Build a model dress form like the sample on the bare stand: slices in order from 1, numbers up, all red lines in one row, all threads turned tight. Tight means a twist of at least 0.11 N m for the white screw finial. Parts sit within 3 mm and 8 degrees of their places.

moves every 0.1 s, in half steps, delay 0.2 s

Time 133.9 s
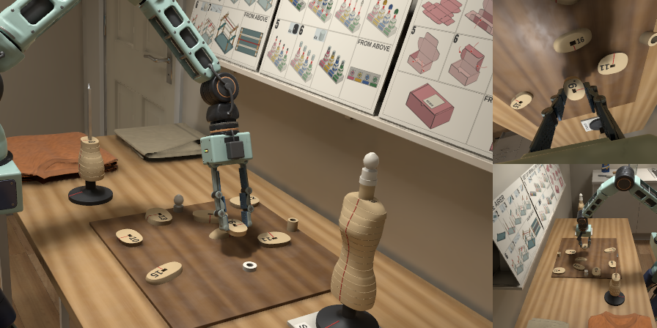C519 R503630551515593467592499540042e427503569

R439408527501564502500e456470500
R436414529501564502500
R436420532500564503500
R434422533500566503500
R432426537500568503500
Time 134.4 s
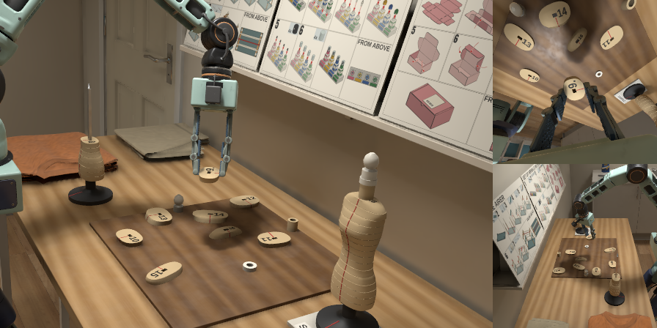C519 R487605559495594466599499484042e415494568

R431430539500568503500
R430434541500568503500
R430438544500568503500
R430444544500568503500e463482486
R431450546500566503500
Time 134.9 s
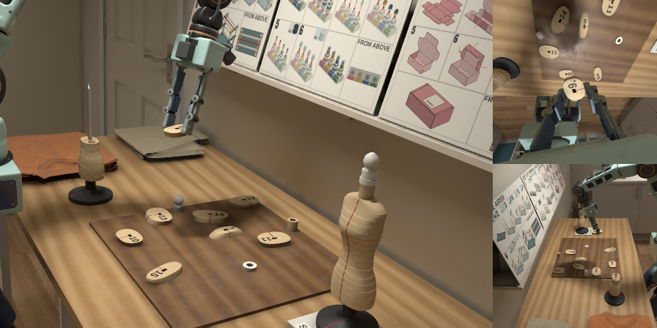C519 R469585569475594476570500429042e406488564

R431454548500564503500
R433456547500566503500
R433462547500566503500
R434468549500564503500
R436474548500560503500
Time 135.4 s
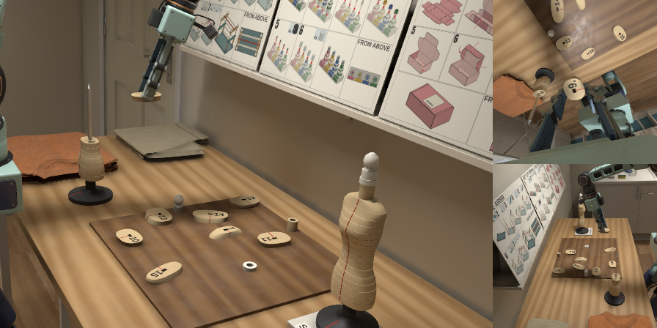C519 R450572582465594494515500401042e394481555

R438478548501558502500
R440484547501558502500
R443488547501556502500
R444494548501554502500
R446500547501552502500
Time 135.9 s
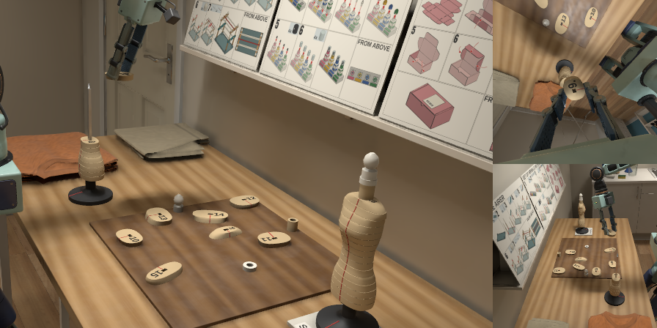C519 R433566596467593514460500408042e386476536

R447508549503552503500
R448516547501550502500
R453524546501544502500
R457530543501536502500
R473528530501522502500
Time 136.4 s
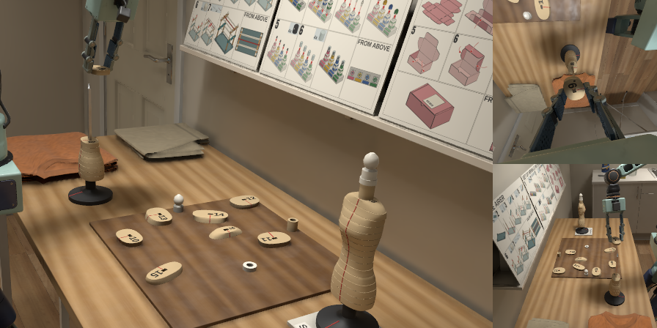C519 R419568609477593528422499437042e385475522

R484522518502512499500
R492514509
R498506504
hold
hold
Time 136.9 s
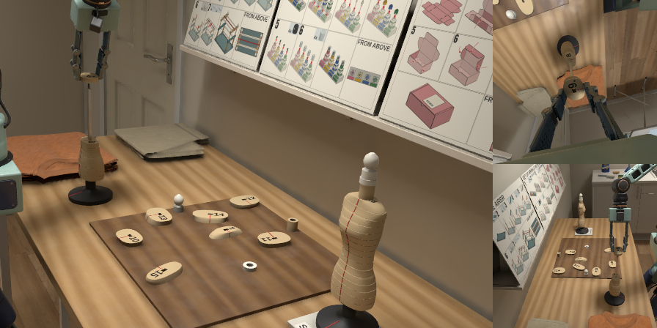C519 R413574615481593532414500450042e384475523

hold
hold
R502504499500502500500
R500508497
R499510498500502500500
R500510500
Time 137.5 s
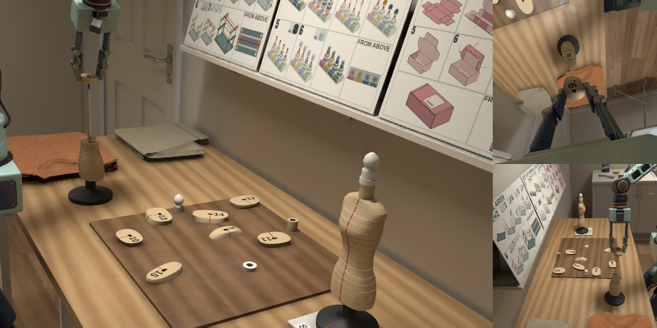C519 R413575615481593533413500450042e384475523

R500512500
R500512500
R500510500
R500510500
R500512500
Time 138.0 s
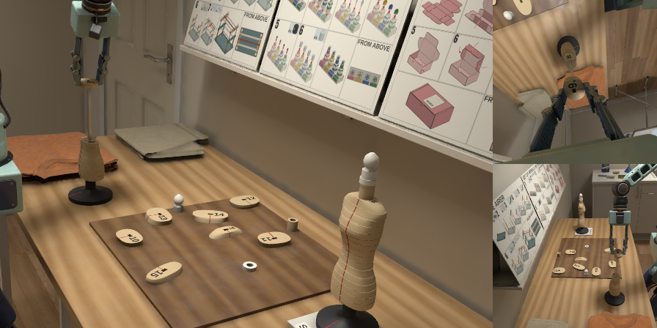C519 R413578615482593533413500451042e384475525

R500510500
R502506499
hold
hold
hold
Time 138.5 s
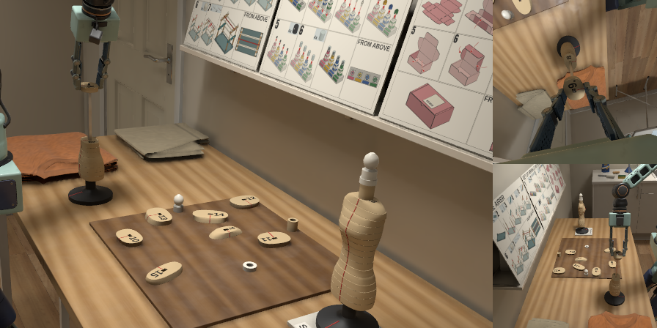C519 R413580615482593533413500451042e384475526

R502508499
R502522499
R500550500
R499574498
R500586500
R500590500e488512587
